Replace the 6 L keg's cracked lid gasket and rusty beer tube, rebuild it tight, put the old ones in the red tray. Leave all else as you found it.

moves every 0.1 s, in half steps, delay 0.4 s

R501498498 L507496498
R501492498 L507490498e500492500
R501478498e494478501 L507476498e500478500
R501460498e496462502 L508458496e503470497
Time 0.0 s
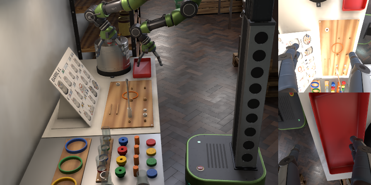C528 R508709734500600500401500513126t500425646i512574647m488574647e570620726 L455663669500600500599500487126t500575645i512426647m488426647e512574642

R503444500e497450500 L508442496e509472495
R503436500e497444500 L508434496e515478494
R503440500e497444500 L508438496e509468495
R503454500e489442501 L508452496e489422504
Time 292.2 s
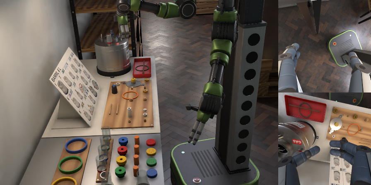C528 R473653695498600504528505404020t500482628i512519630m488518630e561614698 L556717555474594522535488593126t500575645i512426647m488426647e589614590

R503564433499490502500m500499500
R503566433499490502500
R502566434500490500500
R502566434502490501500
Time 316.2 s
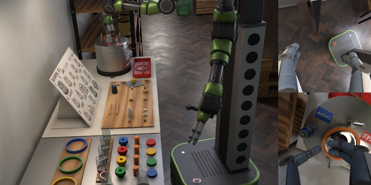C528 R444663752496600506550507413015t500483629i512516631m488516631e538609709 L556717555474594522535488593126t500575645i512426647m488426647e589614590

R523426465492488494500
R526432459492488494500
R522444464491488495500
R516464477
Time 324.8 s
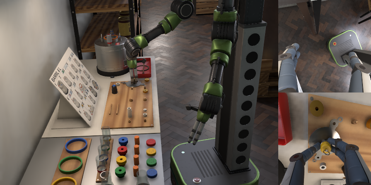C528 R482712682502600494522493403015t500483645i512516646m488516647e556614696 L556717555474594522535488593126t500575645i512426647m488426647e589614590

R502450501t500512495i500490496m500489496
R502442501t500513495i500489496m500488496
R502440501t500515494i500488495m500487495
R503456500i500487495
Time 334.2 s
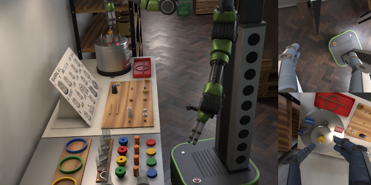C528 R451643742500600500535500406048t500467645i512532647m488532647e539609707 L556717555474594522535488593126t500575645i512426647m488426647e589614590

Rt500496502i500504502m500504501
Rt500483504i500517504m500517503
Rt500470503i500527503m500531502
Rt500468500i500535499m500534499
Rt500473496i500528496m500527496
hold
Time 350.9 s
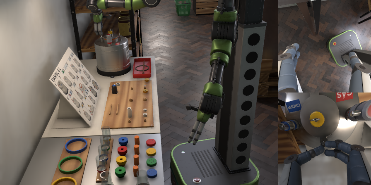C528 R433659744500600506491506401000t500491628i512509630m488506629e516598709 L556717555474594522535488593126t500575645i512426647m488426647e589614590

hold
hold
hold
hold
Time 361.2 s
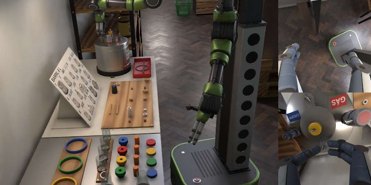C528 R437657743501600505482505402018t500482629i512517631m488517630e518600709 L556717555474594522535488593126t500575645i512426647m488426647e589614590

hold
R502498501
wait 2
R504498501500504500500
R509500502500506500500
R510510503500510500500
R512522504500512500500
R510526503
R506522502
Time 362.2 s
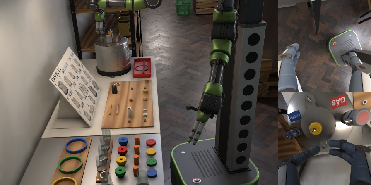C528 R437657743501600505481505402019t500481629i512518631m488517630e518600709 L556717555474594522535488593126t500575645i512426647m488426647e589614590

hold
hold
R503500500
hold
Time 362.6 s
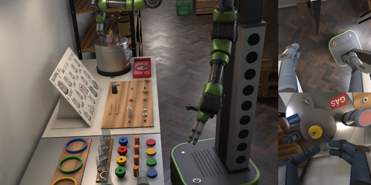C528 R438660743502600505476505403019t500481629i512518631m488517630e518599709 L556717555474594522535488593126t500575645i512426647m488426647e589614590

hold
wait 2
R502502501
R502504501
R503506500
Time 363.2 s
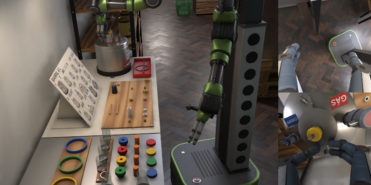C528 R438661743502600505476505403019t500481629i512518631m488517630e518599709 L556717555474594522535488593126t500575645i512426647m488426647e589614590

R503504500
R503504500
hold
hold
hold
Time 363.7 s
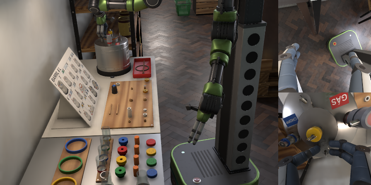C528 R438662744502600505476505403019t500481629i512518631m488517630e518599709 L556717555474594522535488593126t500575645i512426647m488426647e589614590

hold
R503500497
R502500494
R502500491
R503500490
R504500488
R503500487
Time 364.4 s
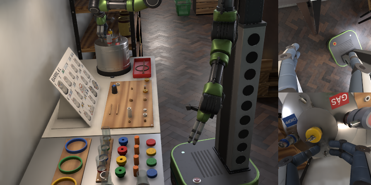C528 R438663743502600505476505403019t500481629i512518630m488517630e518599709 L556717555474594522535488593126t500575645i512426647m488426647e589614590

R503500487
R503500487
R503500487
R503498490
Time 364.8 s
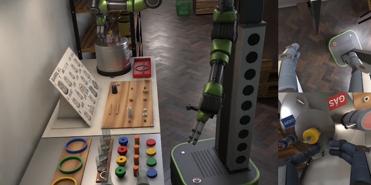C528 R439663741502600505476505403019t500481629i512518630m488517630e518600708 L556717555474594522535488593126t500575645i512426647m488426647e589614590

R503496493
R503494497
R502490501
R500486503
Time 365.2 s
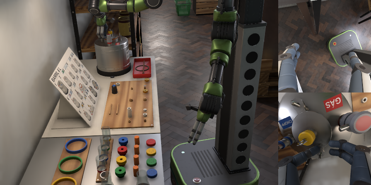C528 R439663739502600505476506403019t500481629i512518630m488517630e519600707 L556717555474594522535488593126t500575645i512426647m488426647e589614590

R502488504
hold
R502494501
R502496501
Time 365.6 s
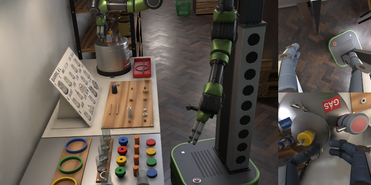C528 R439662739502600505476505403020t500481629i512518630m488517630e519600707 L556717555474594522535488593126t500575645i512426647m488426647e589614590

hold
hold
hold
R502498504499492502500
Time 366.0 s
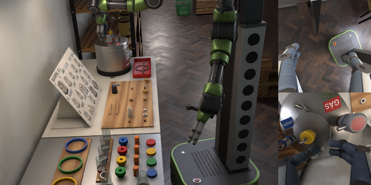C528 R439661739502600505476505403020t500481629i512518630m488517630e519600707 L556717555474594522535488593126t500575645i512426647m488426647e589614590

R501498508499482502500
R501500511500476500500
R501500511502474501500
hold
R502500504
R502504501500496500500
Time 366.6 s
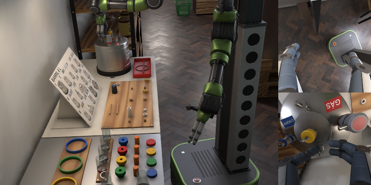C528 R438661740501600505481505402020t500481629i512518630m488517630e520601708 L556717555474594522535488593126t500575645i512426647m488426647e589614590

R502508501
R503508500
R503506500
R503504500
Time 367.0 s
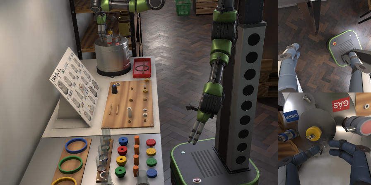C528 R438661741500600505490505401020t500481629i512518630m488517630e522602708 L556717555474594522535488593126t500575645i512426647m488426647e589614590

R503504500
hold
hold
hold
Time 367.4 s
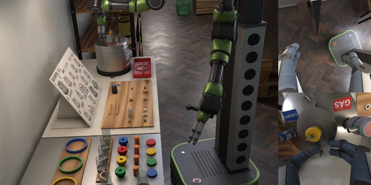C528 R438662741501600505491505401020t500481629i512518630m488517630e522602708 L556717555474594522535488593126t500575645i512426647m488426647e589614590

Rt500505500i500495500m500495500
hold
Rt500505500
Rt500505500i500495500m500495500
Rt500505500i500495500m500495500
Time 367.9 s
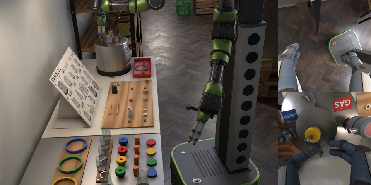C528 R438663741500600505491505401018t500482629i512517630m488517630e522602708 L556717555474594522535488593126t500575645i512426647m488426647e589614590

Rm500495500
Rt500504500i500495500m500495500
Rt500499500i500501500m500495500
Rt500501499i500499499m500500499
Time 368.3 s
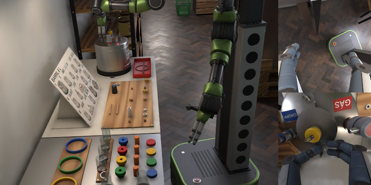C528 R438663741500600505491505401005t500488629i512511630m488511631e522602708 L556717555474594522535488593126t500575645i512426647m488426647e589614590

Rt500503498i500497498m500500499
Rm500500499
hold
hold
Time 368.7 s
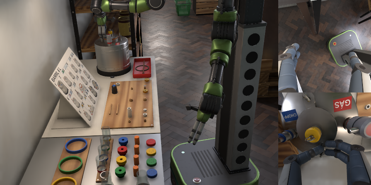C528 R438663741501600505491505401002t500489629i512510630m488506630e522602708 L556717555474594522535488593126t500575645i512426647m488426647e589614590

R502496501
R502492501
R502486501
R503478500
R503472500
R503470500
R501474498
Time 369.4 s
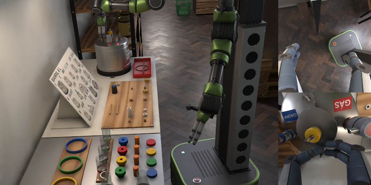C528 R438662742501600505491505401001t500490629i512510631m488506630e522602708 L556717555474594522535488593126t500575645i512426647m488426647e589614590

R501478498
hold
R502492501
hold
